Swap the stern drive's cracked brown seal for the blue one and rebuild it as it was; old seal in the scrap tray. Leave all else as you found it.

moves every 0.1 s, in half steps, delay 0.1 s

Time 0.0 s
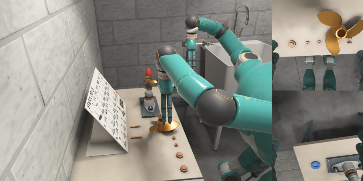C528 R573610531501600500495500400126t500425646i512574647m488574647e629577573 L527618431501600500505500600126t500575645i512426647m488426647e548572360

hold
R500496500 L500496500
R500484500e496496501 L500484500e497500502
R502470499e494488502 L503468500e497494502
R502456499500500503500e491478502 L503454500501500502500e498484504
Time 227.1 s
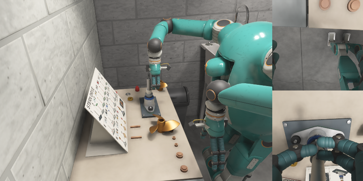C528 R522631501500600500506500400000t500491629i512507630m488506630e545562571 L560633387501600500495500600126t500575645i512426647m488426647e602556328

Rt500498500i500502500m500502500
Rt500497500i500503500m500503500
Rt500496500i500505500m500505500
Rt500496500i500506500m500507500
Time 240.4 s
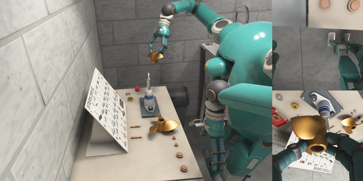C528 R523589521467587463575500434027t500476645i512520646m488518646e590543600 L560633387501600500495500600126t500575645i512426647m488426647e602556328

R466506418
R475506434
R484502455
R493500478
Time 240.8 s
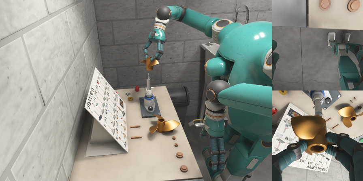C528 R516590504468587463576500435027t500476645i512520646m488518646e568550592 L560633387501600500495500600126t500575645i512426647m488426647e602556328

hold
hold
hold
R498508501500498500500
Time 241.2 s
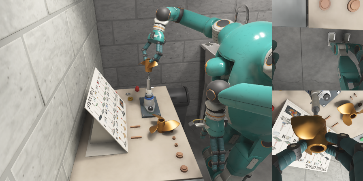C528 R515590501467587462576500435027t500476645i512520646m488518646e565551590 L560633387501600500495500600126t500575645i512426647m488426647e602556328

R498518501502496499500
R498526501
R498530501502498499500
R500530500
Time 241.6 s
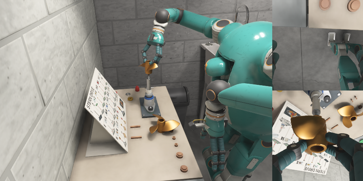C528 R514594501469587462577500436027t500476645i512520646m488518646e565553590 L560633387501600500495500600126t500575645i512426647m488426647e602556328

R502526499
R502514499
hold
hold
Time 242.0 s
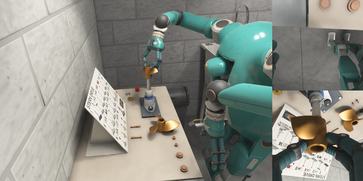C528 R514600501469588463577500436027t500476645i512520646m488518646e565555590 L560633387501600500495500600126t500575645i512426647m488426647e602556328

hold
R498500501
R498504501502502499500e499494498
R500506500
R500506500
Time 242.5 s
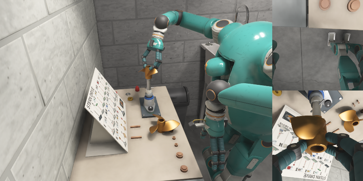C528 R514600501469588464577500436027t500476645i512520646m488518646e564555590 L560633387501600500495500600126t500575645i512426647m488426647e602556328

R500508500
R501508502
R503508500
R503508500
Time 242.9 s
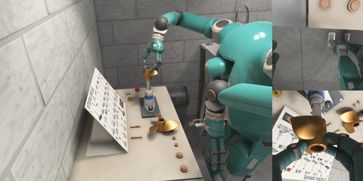C528 R514602501469588464577500436027t500476645i512520646m488518646e564555590 L560633387501600500495500600126t500575645i512426647m488426647e602556328

R500508500
R500506500
R500504500
hold
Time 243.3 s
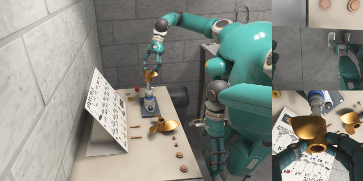C528 R514604501469588464577500436027t500476645i512520646m488518646e564556590 L560633387501600500495500600126t500575645i512426647m488426647e602556328

hold
hold
R501508502
R501520502
R500526500
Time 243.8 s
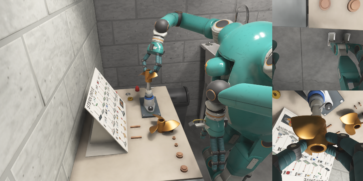C528 R514606501469588464577500436027t500476645i512520646m488518646e564557590 L560633387501600500495500600126t500575645i512426647m488426647e602556328

R500526500
R500526500
R501524502
R501516502
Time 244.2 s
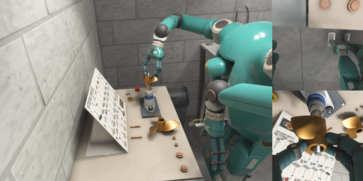C528 R514612501469588464577500436027t500476645i512520646m488518646e564559590 L560633387501600500495500600126t500575645i512426647m488426647e602556328

hold
hold
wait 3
R500502500
R500506500t500529487i500474488m500475488
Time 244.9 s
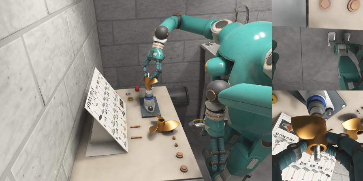C528 R514613501469588464577500436027t500476645i512520646m488518646e564561590 L560633387501600500495500600126t500575645i512426647m488426647e602556328

R501506502
R501506502
R501508502
R501508502
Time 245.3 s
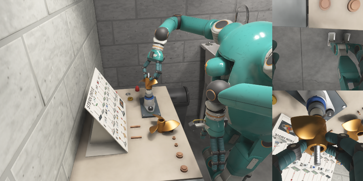C528 R514615501469588464577500436026t500476645i512520646m488518646e564561590 L560633387501600500495500600126t500575645i512426647m488426647e602556328

R500506500
R500506500
R501504502
hold
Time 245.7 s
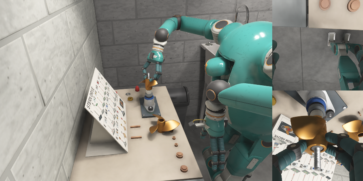C528 R514617501469588463577500436026t500475645i512520646m488518646e564562590 L560633387501600500495500600126t500575645i512426647m488426647e602556328

hold
R500498500
hold
hold
hold
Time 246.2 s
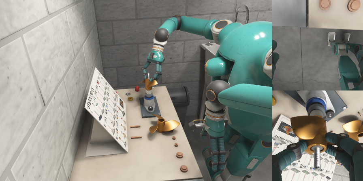C528 R514616501469588464577500436026t500475645i512520646m488518646e564562590 L560633387501600500495500600126t500575645i512426647m488426647e602556328

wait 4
R500500500t500521492i500482493m500482493
R500502500t500506498i500494498m500495498
R501504502t500499500i500501500m500501500
Rt500498500i500502500m500502500
Rt500497500i500503500m500503500
Rt500498500
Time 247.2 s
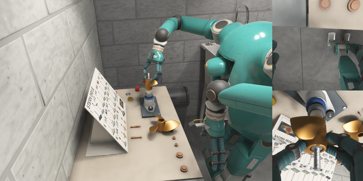C528 R514617501469588463577500436031t500473645i512522646m488520646e564562590 L560633387501600500495500600126t500575645i512426647m488426647e602556328

Ri500502500m500502500
Rt500501500i500501500m500502500
Rt500502500m500502500
hold
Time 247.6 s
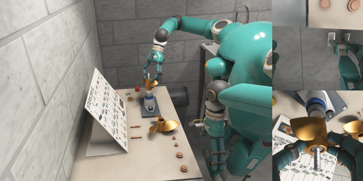C528 R514617501469588463577500436034t500472645i512524646m488521646e564562590 L560633387501600500495500600126t500575645i512426647m488426647e602556328

R501498502m500502501
R506484508t500501500
R512468513
R516454518
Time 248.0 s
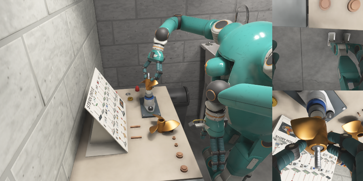C528 R515615502469588464577500436034t500473645i512524646m488523646e565562591 L560633387501600500495500600126t500575645i512426647m488426647e602556328

R518448521t500499500i500502500m500503500
R517452520
R514462515i500502500m500503500
R508478507
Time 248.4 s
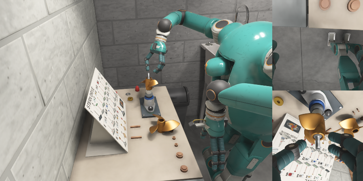C528 R519605506469588464577500436036t500473645i512526646m488526647e570555594 L560633387501600500495500600126t500575645i512426647m488426647e602556328

Ri500501500
R500500500
hold
Rt500499501i500501501m500501500
Rt500492503i500508503m500508502
Rt500480505i500523504m500523504
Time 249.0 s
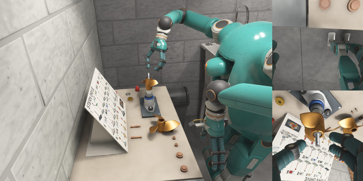C528 R519603507469588464577500436039t500471646i512527647m488527647e572554594 L560633387501600500495500600126t500575645i512426647m488426647e602556328

Rt500463502i500538501m500533502
Rt500464499i500538498m500533499
Rt500476496i500526496m500527496
Rt500485496
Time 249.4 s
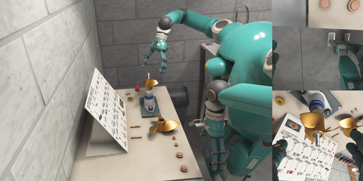C528 R519603507469588464577500436113t500434649i512567649m488562649e572554594 L560633387501600500495500600126t500575645i512426647m488426647e602556328

hold
hold
R487500512502502499500t500505500i500496500m500496500
R472500526505504496500t500513500i500489500m500488500
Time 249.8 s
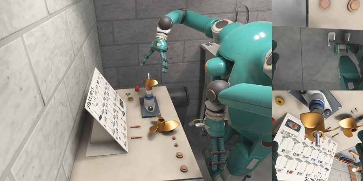C528 R519603507469588464577500436126t500424646i512573647m488573647e572554594 L560633387501600500495500600126t500575645i512426647m488426647e602556328

R460502537505508494500i500489500
R454502542505510494500t500509499i500490499m500490499
R449502546507510492500t500507499i500490499m500490499
R448502547508510491500t500506500i500490500m500489500
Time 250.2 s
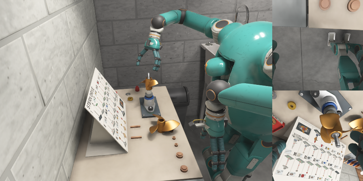C528 R510603515471591469573499431104t500438646i512560647m488559647e571554594 L560633387501600500495500600126t500575645i512426647m488426647e602556328

R449506546508510491500t500506500i500488500m500488500
R451510544507510492500t500507500i500488498m500488497
R452514546507512492500t500508500i500489495m500488493
R452520543508512491500t500508500i500488488m500487486
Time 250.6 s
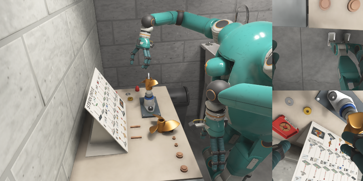C528 R500605525475594475568498426081t500446646i512545646m488544645e568556592 L560633387501600500495500600126t500575645i512426647m488426647e602556328

R454528542510512490500t500508499i500487486m500488487
R456534538510514490500t500509495i500489489m500491491e473508480
R461542534510514490500t500509491i500497494m500497496
R466548531510514490500t500510488i500498498m500498499
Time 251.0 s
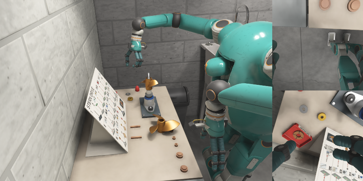C528 R490611534481597484560499420056t500457643i512530631m488530631e562558588 L560633387501600500495500600126t500575645i512426647m488426647e602556328

R470556527509514488500t500511488i500499500
R474560522507512490500t500511497i500495499m500496499
R479562516507512490500t500497503i500499500m500499500
R486564511507512490500t500498499
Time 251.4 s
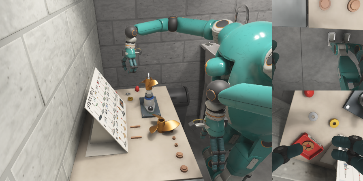C528 R485622539487599491553499415042t500469631i512528630m488528630e556563583 L560633387501600500495500600126t500575645i512426647m488426647e602556328

R490566507506512491500t500500496
R494568505506510491500t500504495
R495568504506510491500t500504498i500497499m500497499
R497566500507510492500t500510496i500491497m500492497
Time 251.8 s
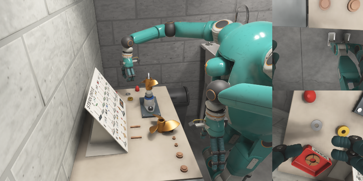C528 R482638541495600496545499411041t500469630i512528630m488528630e551570578 L560633387501600500495500600126t500575645i512426647m488426647e602556328

R500558500505508494500t500501500i500501500m500501500e484522479
R499544498504506495500e487514482
R497524500i500505502m500505502
R500510500t500498501
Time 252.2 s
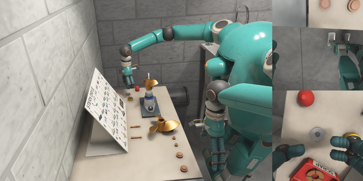C528 R482649541500600500540500408038t500472629i512527630m488527630e548575574 L560633387501600500495500600126t500575645i512426647m488426647e602556328

hold
Rt500499500
hold
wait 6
R500504500500488500500
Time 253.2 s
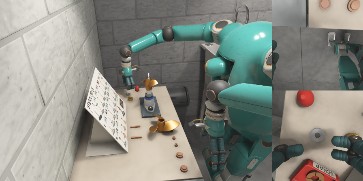C528 R482650541500600500540500408041t500470630i512528630m488528631e548575573 L560633387501600500495500600126t500575645i512426647m488426647e602556328

R498510501500474500500
R498516501500460500500
R500520500500450500500
R500524500500448500500
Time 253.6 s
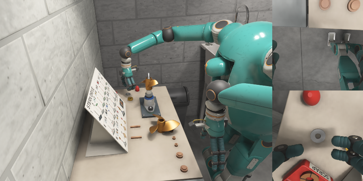C528 R482651541500600500555500417041t500470630i512528630m488528631e548576573 L560633387501600500495500600126t500575645i512426647m488426647e602556328

R500528500502454499500
R501532502503468500500
R500532500501484502500
R500528500
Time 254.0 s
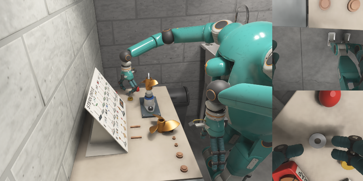C528 R482657542500600500579500439041t500470630i512528630m488528631e547579572 L560633387501600500495500600126t500575645i512426647m488426647e602556328

R500520500
R500510500
hold
hold
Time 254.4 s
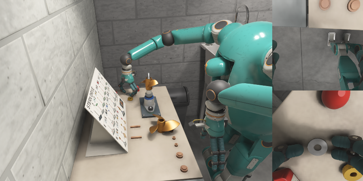C528 R482662542500600500580500441041t500470630i512528630m488528631e547582571 L560633387501600500495500600126t500575645i512426647m488426647e602556328

Rt500509500i500492500m500492500
Rt500502500i500499500m500499500
Rt500503499i500498499m500498499
Rt500503498i500497499m500497499
Rt500505498i500496499m500496499
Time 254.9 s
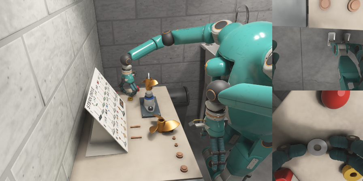C528 R482662541500600500580500440033t500475629i512525630m488525630e547582571 L560633387501600500495500600126t500575645i512426647m488426647e602556328

hold
Rt500502502i500496501m500496501
Rt500501502i500496501m500496501
Rt500501502i500496501m500496501
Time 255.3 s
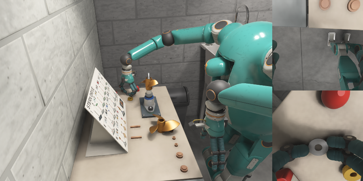C528 R482662541500600500580500440024t500479628i512520630m488521630e547582571 L560633387501600500495500600126t500575645i512426647m488426647e602556328

Rt500502501m500501500
Rt500499500i500500499m500499499
Rt500500499i500499499m500498498
Rt500502498i500497498m500496498
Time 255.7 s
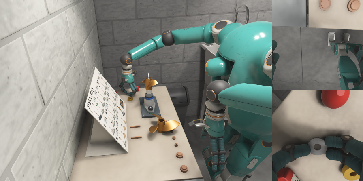C528 R482662541500600500580500440021t500481629i512518630m488519630e547582571 L560633387501600500495500600126t500575645i512426647m488426647e602556328

Rt500503499m500496499
Ri500497500
Rt500502500m500497500
Rt500502500i500498500m500497500
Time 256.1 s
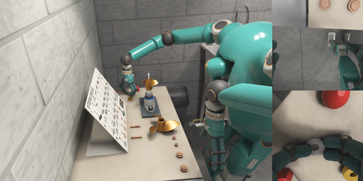C528 R482662541500600500580500440016t500483627i512515629m488516629e547582571 L560633387501600500495500600126t500575645i512426647m488426647e602556328

hold
Rt500501501m500499500
Ri500501500m500501500
Rt500499501
R500496500t500498501i500503501m500503501
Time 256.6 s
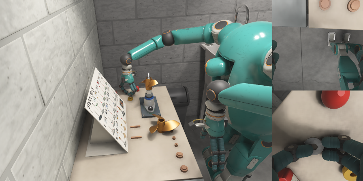C528 R482662541500600500580500440012t500485628i512514629m488514629e547582571 L560633387501600500495500600126t500575645i512426647m488426647e602556328

R500488500t500493502i500507501m500507501
R498486501t500488502i500512501m500512501
R498490501t500488502i500512501m500512501
Rt500491501m500508500
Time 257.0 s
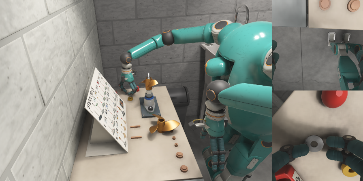C528 R482660541500600500580500441029t500476630i512523630m488523631e547581571 L560633387501600500495500600126t500575645i512426647m488426647e602556328

hold
hold
Rt500500499
hold
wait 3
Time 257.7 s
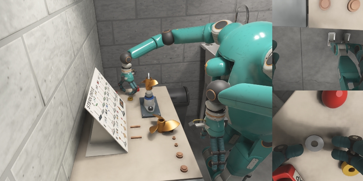C528 R482659542500600500580500440041t500470629i512528631m488528631e547581571 L560633387501600500495500600126t500575645i512426647m488426647e602556328

R500502500
R498506504
R495508506
R494508505
R497506502
